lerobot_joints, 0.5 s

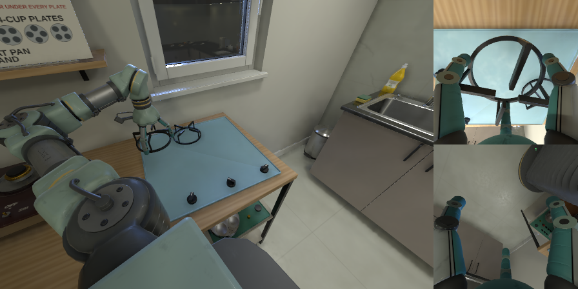R joints 122 65 -88 121 -115 140 97, 353 -321 300, -1 0 -100, 0 100 0, 142, tips 0 -82 147, 71 41 147, -71 41 147. L joints 93 112 -82 105 -132 125 55, 211 629 152, -1 0 -100, -27 96 0, 132, tips 0 76 149, 64 -36 149, -64 -36 148. Torso joints 374. Base. Head 50 40. Camera 87 65 557, 48 59 -65, 77 -64 -1
{"right_j1.pos": 122.4, "right_j2.pos": 64.6, "right_j3.pos": -88.3, "right_j4.pos": 120.6, "right_j5.pos": -114.8, "right_j6.pos": 139.6, "right_j7.pos": 97.5, "right_grip.pos": 100, "right_thumb_x.pos": 0.0, "right_thumb_y.pos": -81.8, "right_thumb_z.pos": 146.7, "right_index_x.pos": 70.7, "right_index_y.pos": 40.8, "right_index_z.pos": 146.7, "right_middle_x.pos": -70.7, "right_middle_y.pos": 40.8, "right_middle_z.pos": 146.7, "left_j1.pos": 93.0, "left_j2.pos": 111.5, "left_j3.pos": -81.9, "left_j4.pos": 104.6, "left_j5.pos": -132.4, "left_j6.pos": 125.5, "left_j7.pos": 54.9, "left_grip.pos": 93, "left_thumb_x.pos": 0.0, "left_thumb_y.pos": 76.1, "left_thumb_z.pos": 148.8, "left_index_x.pos": 63.7, "left_index_y.pos": -36.3, "left_index_z.pos": 148.7, "left_middle_x.pos": -63.6, "left_middle_y.pos": -35.9, "left_middle_z.pos": 148.5, "t1.pos": 373.8, "forward.pos": 0.0, "left.pos": 0.0, "turn_left.pos": 0.0, "pan.pos": 50.5, "tilt.pos": 40.1}

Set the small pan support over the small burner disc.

{"right_j1.pos": 122.3, "right_j2.pos": 64.6, "right_j3.pos": -88.5, "right_j4.pos": 120.3, "right_j5.pos": -114.9, "right_j6.pos": 139.6, "right_j7.pos": 97.2, "right_grip.pos": 100, "right_thumb_x.pos": 0.0, "right_thumb_y.pos": -81.8, "right_thumb_z.pos": 146.7, "right_index_x.pos": 70.7, "right_index_y.pos": 40.8, "right_index_z.pos": 146.8, "right_middle_x.pos": -70.7, "right_middle_y.pos": 40.8, "right_middle_z.pos": 146.8, "left_j1.pos": 92.9, "left_j2.pos": 111.4, "left_j3.pos": -81.7, "left_j4.pos": 104.6, "left_j5.pos": -132.5, "left_j6.pos": 125.7, "left_j7.pos": 55.0, "left_grip.pos": 83, "left_thumb_x.pos": 0.0, "left_thumb_y.pos": 51.7, "left_thumb_z.pos": 152.9, "left_index_x.pos": 29.7, "left_index_y.pos": -15.3, "left_index_z.pos": 150.7, "left_middle_x.pos": -29.6, "left_middle_y.pos": -14.9, "left_middle_z.pos": 150.5, "t1.pos": 373.8, "forward.pos": -113.0, "left.pos": 17.9, "turn_left.pos": 6.3, "pan.pos": 50.5, "tilt.pos": 40.1}
